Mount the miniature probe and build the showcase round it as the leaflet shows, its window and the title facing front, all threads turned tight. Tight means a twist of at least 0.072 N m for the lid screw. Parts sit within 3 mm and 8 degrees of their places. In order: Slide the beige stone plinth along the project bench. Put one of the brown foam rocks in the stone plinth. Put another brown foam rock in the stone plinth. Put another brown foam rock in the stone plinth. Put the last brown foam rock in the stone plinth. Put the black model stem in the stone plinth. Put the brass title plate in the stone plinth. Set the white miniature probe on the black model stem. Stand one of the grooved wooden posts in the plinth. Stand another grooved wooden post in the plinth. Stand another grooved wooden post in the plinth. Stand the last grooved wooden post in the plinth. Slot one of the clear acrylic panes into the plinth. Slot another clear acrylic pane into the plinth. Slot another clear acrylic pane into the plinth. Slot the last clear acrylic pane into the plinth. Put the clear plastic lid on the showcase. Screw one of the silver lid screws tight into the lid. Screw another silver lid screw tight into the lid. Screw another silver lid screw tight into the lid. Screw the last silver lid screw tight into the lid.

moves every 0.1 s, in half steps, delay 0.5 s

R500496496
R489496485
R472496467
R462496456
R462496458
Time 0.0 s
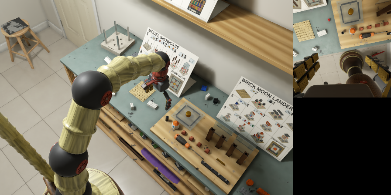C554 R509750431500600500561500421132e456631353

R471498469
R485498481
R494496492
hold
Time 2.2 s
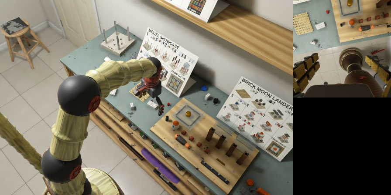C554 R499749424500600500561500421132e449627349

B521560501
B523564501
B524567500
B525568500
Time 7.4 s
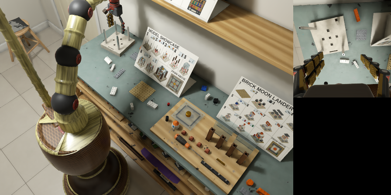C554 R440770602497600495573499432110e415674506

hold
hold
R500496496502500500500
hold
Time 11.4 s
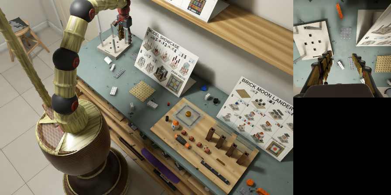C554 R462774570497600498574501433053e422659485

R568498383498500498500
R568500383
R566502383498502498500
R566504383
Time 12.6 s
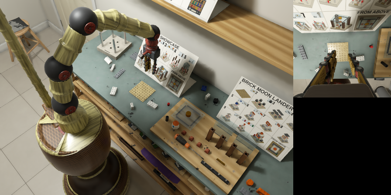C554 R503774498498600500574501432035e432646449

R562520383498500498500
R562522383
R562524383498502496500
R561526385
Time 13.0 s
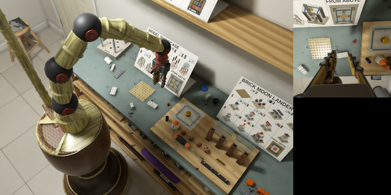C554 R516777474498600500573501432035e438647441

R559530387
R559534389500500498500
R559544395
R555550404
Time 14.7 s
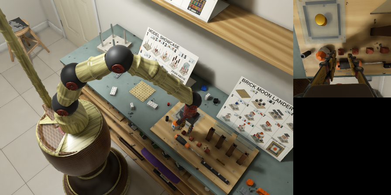C554 R548801416500600500572501431035e466665419

hold
hold
R496516500
R494538502
R494552502
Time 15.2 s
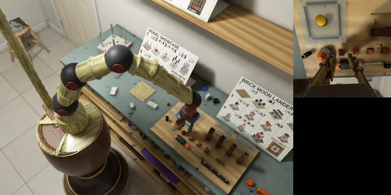C554 R548801417500600500572500431035e466665419

R498546500498500498478
R496526500
R496508502
R496498500
hold
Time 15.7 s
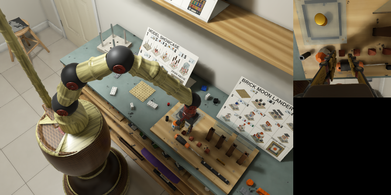C554 R547807417499600500572501431035e469669419

hold
hold
hold
hold
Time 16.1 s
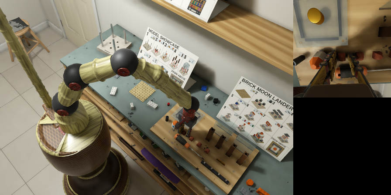C554 R547812417500600499572500431030e471670420

hold
R498478502
R498456502
R502428506
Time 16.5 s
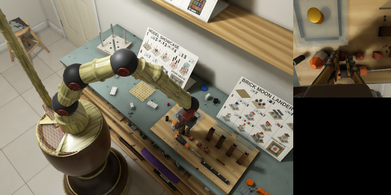C554 R547812417500600500572500431016e471670419

R499412516
R490410550500498500500
R474420585
R457442608500498502500
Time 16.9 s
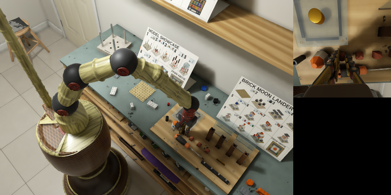C554 R548809417500600500572500431016e469668420

R444460618
R436474619502498502500
R434480617502496500500
R430484617
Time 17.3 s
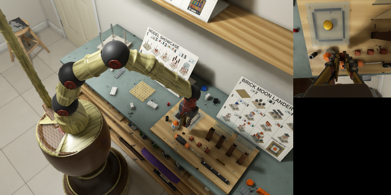C554 R546792427501600499573499432016e460660424

R428486617
R428488619502498502500
R428490617502496502500
R426492617
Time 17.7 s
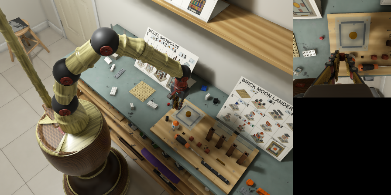C554 R534786451501600499574499433016e451654434

R425492615
R425494615502496502500
R427494615
R429496615502496500500
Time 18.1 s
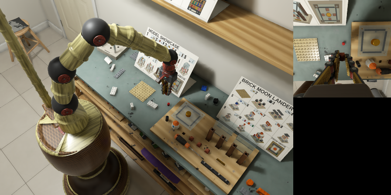C554 R520784476501600499575499434016e442651443

R429498615
R427498615
R425498615502498502500
R427500613502496502500
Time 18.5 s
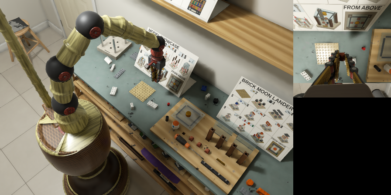C554 R505783500500600499576499436016e436650452

R427502613
R429504613
R427504613502496502500
R427504613
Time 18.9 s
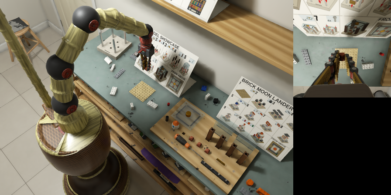C554 R490783524501600499577498437016e431652463

R427504615504496500500
R429506613
R429508613
R431512615502498502500
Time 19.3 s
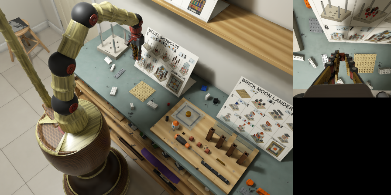C554 R475784548500600498579499438016e427656475

R431516615
R433518615502496500500
R433520613
R437528609
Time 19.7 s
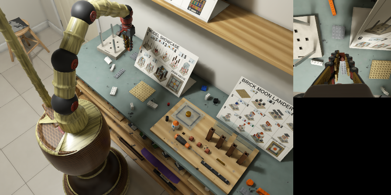C554 R460785572501600499580499440016e422663489

R445536602
R464544578504498500500
R480544553
R493532524
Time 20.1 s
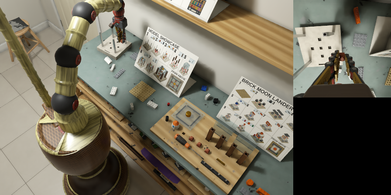C554 R446789597501600498581499441016e417676505

R498516506
R500504496
hold
hold
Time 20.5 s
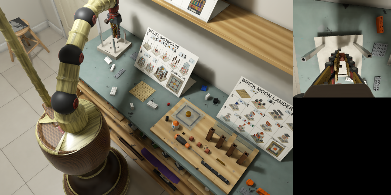C554 R438798614501600498582499442016e414693517

R500498498
hold
hold
R500494494
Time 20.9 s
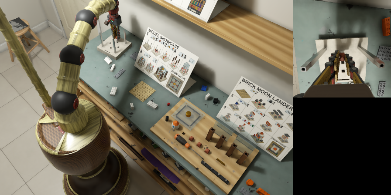C554 R438801615501600500582499442016e414694518

R502494492
hold
hold
hold
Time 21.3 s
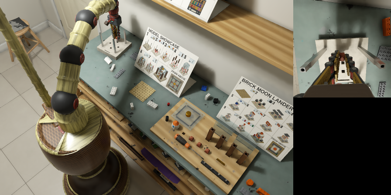C554 R438801615500600500582499442016e414694518

R496512496
R494524494
R494526494
R498516496
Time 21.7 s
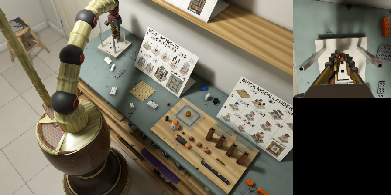C554 R438801615500600500582500442016e415694518

R500510496
R500510496
R500510498
R498512498
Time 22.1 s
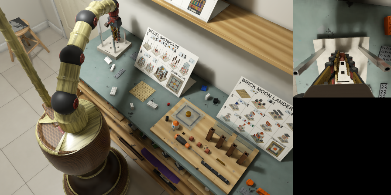C554 R437806614500600500582499442016e414696519

R498506496
hold
hold
R500500496500500502516
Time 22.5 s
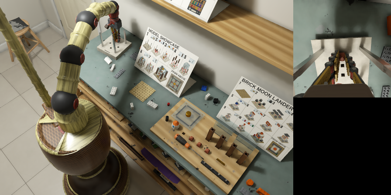C554 R437808614500600500582500442016e415697519

hold
R498500496500500500500
hold
hold
R500498496
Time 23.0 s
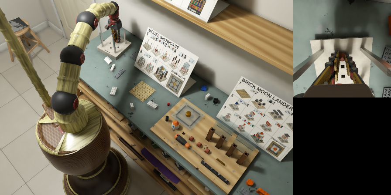C554 R437809614500600500582500442016e415698519

hold
hold
hold
hold
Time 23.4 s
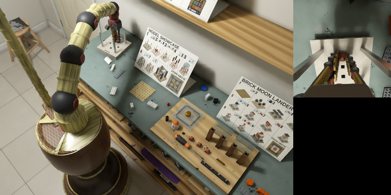C554 R437810614500600500582500442026e415698519

R498466496500500500504
R500434492
R505414472
R515422443500502500500
R534440413
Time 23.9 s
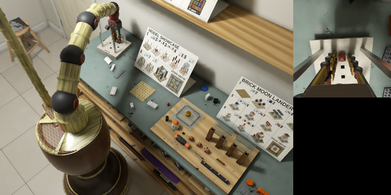C554 R437810614500600500582500442032e415698519

R555458396
R569474389498502500500
R573480389
R573486389498502500500
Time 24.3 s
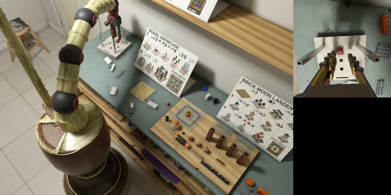C554 R439796609500600500581500442036e415686513

R573488391
R575490391498502500500
R577492391498504500500
R577494391
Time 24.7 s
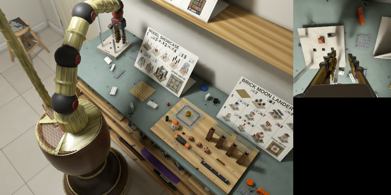C554 R451790587500600500581500441036e419671498

R577496391498502500500
R577498391498502500500
R577498389
R577498389498502498500
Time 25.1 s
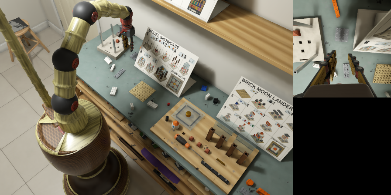C554 R467789565500600501580501440036e425663485

R577498391498504498500
R577500391
R577500391
R577500389498502498500
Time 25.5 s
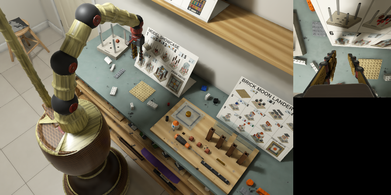C554 R483789542499600500579501438036e431658473

R575500389498504498500
R575500389
R573500389498502500500
R573500387
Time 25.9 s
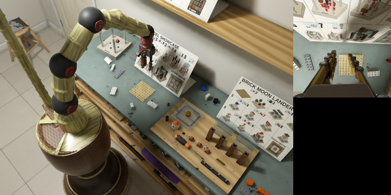C554 R498789520499600500578501437036e437656463

R573502387498502498500
R571502387498504498500
R571502387
R569500385
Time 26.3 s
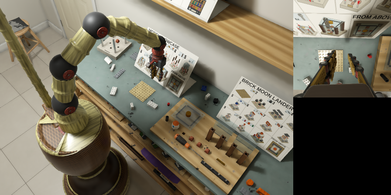C554 R514790498499600500576501435036e444655453

R567500385498502498500
R565502385
R563502385498502498500
R562504383498504498500
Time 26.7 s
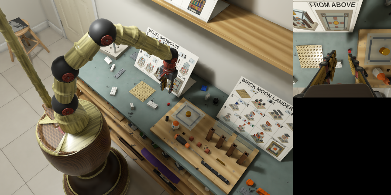C554 R528791474499600500575501434036e451657444

R558502381
R554504378
R548506380498502498500
R538514382
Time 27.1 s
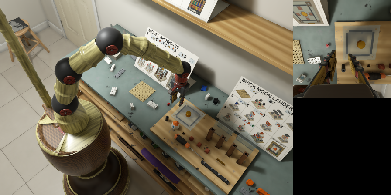C554 R542792450499600500574501433036e459660434

R527524389
R516534419
R506540452498502498500
R499532482
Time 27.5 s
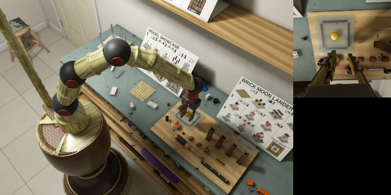C554 R553793425499600500573501432036e466665423

R498518496
R498506500
R496500500500500500500
Re518500501
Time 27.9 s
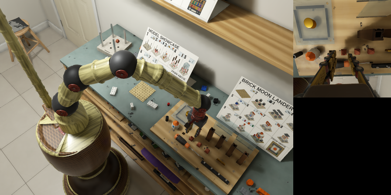C554 R557800408499600500572501431036e471670415

R498496500
hold
R498500500
R498514502
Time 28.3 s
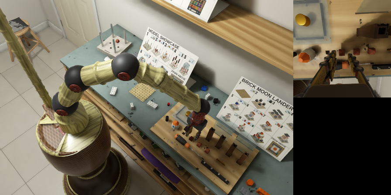C554 R557803407500600500572500431036e472672415

R500530504
R500538504
R500534502500500500477
R496522500
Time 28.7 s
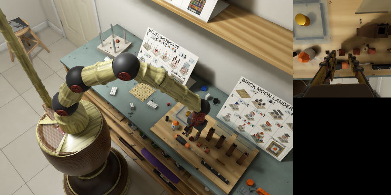C554 R557803407500600500572500431036e473671415

hold
hold
R498494502
hold
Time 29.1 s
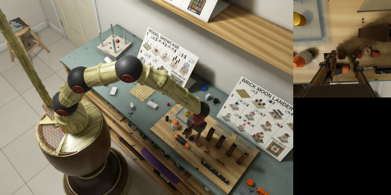C554 R558811408499600500572501431036e476675415

hold
hold
hold
hold
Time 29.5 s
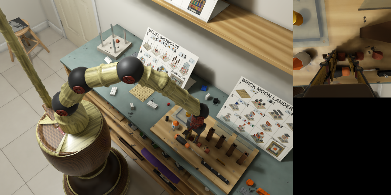C554 R557812408500600500572500431028e476676414

hold
hold
hold
R496496502
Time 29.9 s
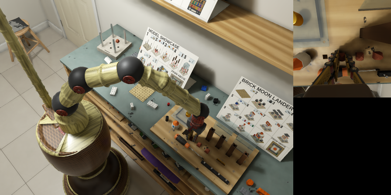C554 R558812408499600500572500431016e476676415

R494496504
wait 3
R498478500
R498458504
R493434520
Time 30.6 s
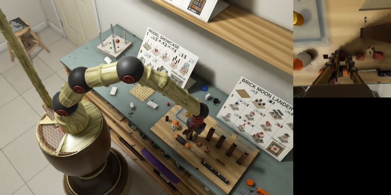C554 R557812408499600500572500431015e476676415

R486426543500498500500
R472430577
R459448606
R448466622500498502500
R446474622
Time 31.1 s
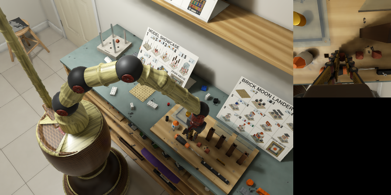C554 R557807409500600500572500431015e473672416

R442480619500498500500
R440482619502498500500
R436484621
R434486619502498502500
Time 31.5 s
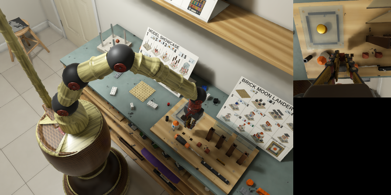C554 R551795426500600500573500432015e465663425

R434488619502496502500
R432490619
R432490619502498500500
R430492617502498500500
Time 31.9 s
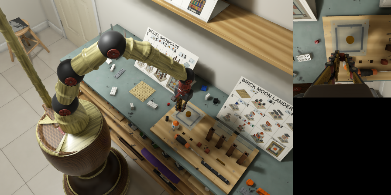C554 R540791451500600499574499433015e456658436

R428492617
R428492617502498502500
R429492615502496502500
R429494615
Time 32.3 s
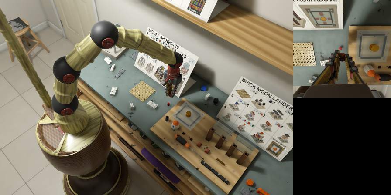C554 R527789477500600499575499434015e448655446

R429494613502498500500
R427494613502498500500
R427496611502496500500
R425496611
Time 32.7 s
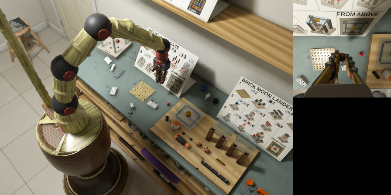C554 R512788501500600499576499435015e442654456

R423498609502498502500
R423498611502498502500
R423500609502498502500
R421500608502498502500
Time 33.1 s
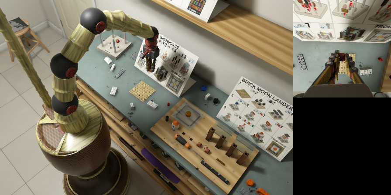C554 R497787525501600499577499437015e436656467

R419500606502496500500
R419502604
R417502604504498500500
R415506602504498502500
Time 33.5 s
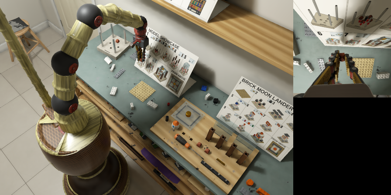C554 R481787549500600499578499438015e430660479

R413508600
R411510598502498502500
R409514596502498500500
R408518592502498500500
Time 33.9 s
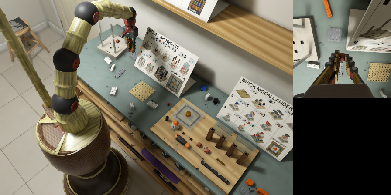C554 R465788571501600499580498440015e424666491

R406526584502498500500
R408534574
R428542549502498502500
R453542526
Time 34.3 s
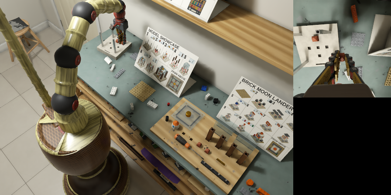C554 R446790593500600499580499441015e416676504

R480532507
R494518500
R500504498
R500498496502500500500
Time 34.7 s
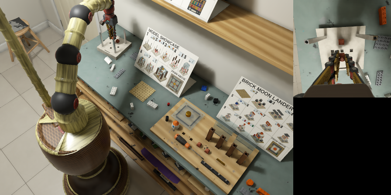C554 R427797610501600499581499441015e408688515

hold
hold
R500496498
hold
